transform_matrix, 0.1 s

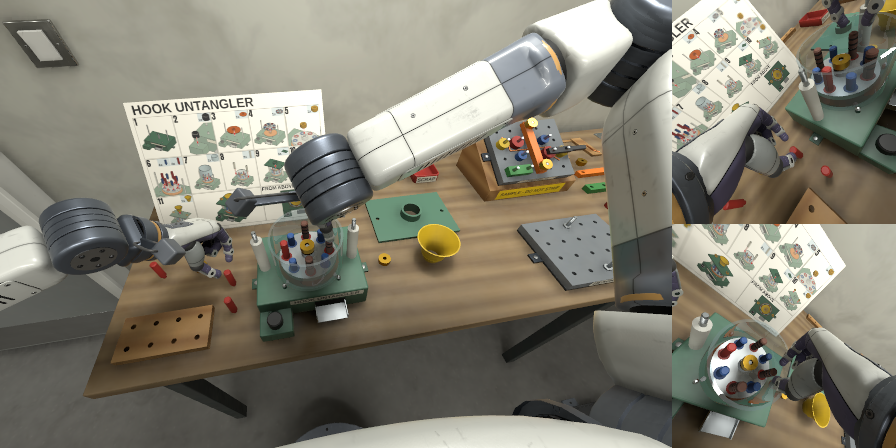R 440 -58 153, -1 -11 -99, 100 -6 0, 9, tips 15 29 124, 15 63 125, 6 43 75, -10 40 66, -22 39 60. L 450 150 80, -8 -15 -98, -86 51 0, 11, tips 15 -28 124, 15 -65 125, 6 -43 74, -10 -40 66, -21 -39 59. Base. Head -10 49. Camera 127 -14 524, 65 -12 -75, -18 -98 0
right matrix: 0.062 0.998 -0.007 0.440 0.992 -0.063 -0.107 -0.058 -0.107 0.000 -0.994 0.153; gripper: 0.009; thumb: 0.015 0.029 0.124; index: 0.015 0.063 0.125; middle: 0.006 0.043 0.075; ring: -0.010 0.040 0.066; little: -0.022 0.039 0.060
left matrix: -0.498 -0.863 -0.085 0.450 -0.849 0.505 -0.155 0.150 0.176 -0.005 -0.984 0.080; gripper: 0.011; thumb: 0.015 -0.028 0.124; index: 0.015 -0.065 0.125; middle: 0.006 -0.043 0.074; ring: -0.010 -0.040 0.066; little: -0.021 -0.039 0.059
base: 0.000 0.000 0.000
head: -0.183 0.849

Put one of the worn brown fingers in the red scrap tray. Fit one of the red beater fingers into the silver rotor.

right matrix: 0.062 0.998 -0.007 0.440 0.992 -0.062 -0.107 -0.057 -0.107 0.000 -0.994 0.140; thumb: 0.015 0.030 0.125; index: 0.015 0.064 0.126; ring: -0.010 0.040 0.067; little: -0.021 0.039 0.060
left matrix: -0.498 -0.863 -0.086 0.449 -0.849 0.505 -0.155 0.150 0.177 -0.004 -0.984 0.071; thumb: 0.016 -0.029 0.124; little: -0.021 -0.039 0.060
head: -0.185 0.849
